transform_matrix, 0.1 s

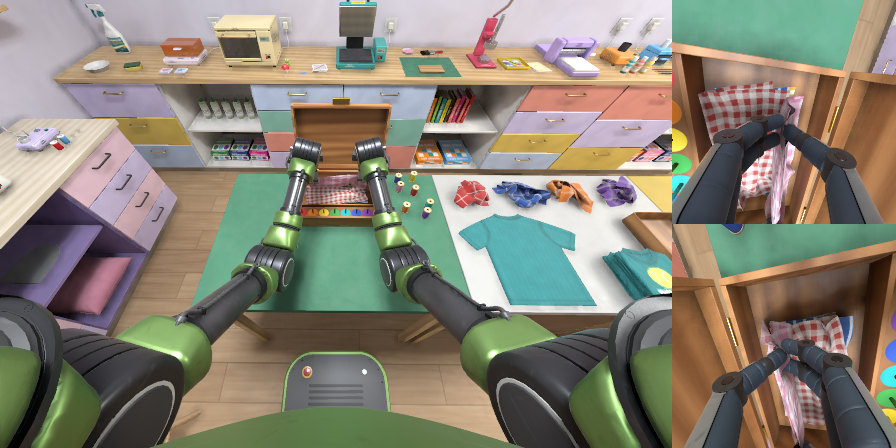R 776 -104 892, 19 0 -98, -98 6 -19, 0, tips 0 -5 145, 12 5 147, -12 4 146. L 776 86 892, 19 0 -98, 98 3 19, 0, tips 0 7 146, 12 -8 147, -12 -10 147. Base. Head 0 55. Camera 108 0 1532, 57 0 -82, 0 -100 0
right matrix: -0.062 -0.980 0.191 0.776 -0.998 0.063 -0.003 -0.104 -0.009 -0.191 -0.982 0.892; gripper: 0.000; thumb: 0.000 -0.005 0.145; index: 0.012 0.005 0.147; middle: -0.012 0.004 0.146
left matrix: -0.033 0.981 0.193 0.776 0.999 0.034 -0.003 0.086 -0.009 0.193 -0.981 0.892; gripper: 0.000; thumb: 0.000 0.007 0.146; index: 0.012 -0.008 0.147; middle: -0.012 -0.010 0.147
base: 0.000 0.000 0.000
head: -0.002 0.961

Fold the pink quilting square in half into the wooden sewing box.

right matrix: -0.062 -0.981 0.185 0.766 -0.998 0.063 -0.003 -0.104 -0.008 -0.185 -0.983 0.883; thumb: 0.000 0.027 0.123; index: 0.012 -0.021 0.131; middle: -0.012 -0.021 0.131
left matrix: -0.033 0.982 0.185 0.766 0.999 0.034 -0.003 0.086 -0.009 0.185 -0.983 0.883; thumb: 0.000 -0.026 0.122; index: 0.012 0.020 0.132; middle: -0.012 0.017 0.132
head: -0.002 0.960
